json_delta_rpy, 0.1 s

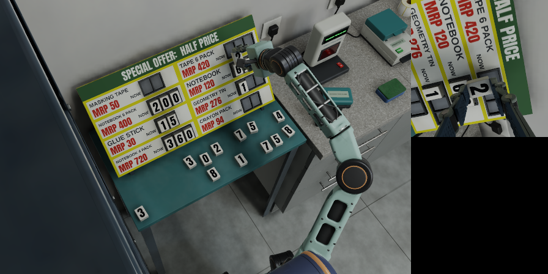R 722 -93 253, 70 13 -70, 69 14 72, 41. Base. Camera -84 331 1334, 45 -17 -87, -33 -94 2

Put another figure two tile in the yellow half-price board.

{"arm": {"position": {"x": 5.9, "y": 0.3, "z": -0.7}, "grip": 0.23}}
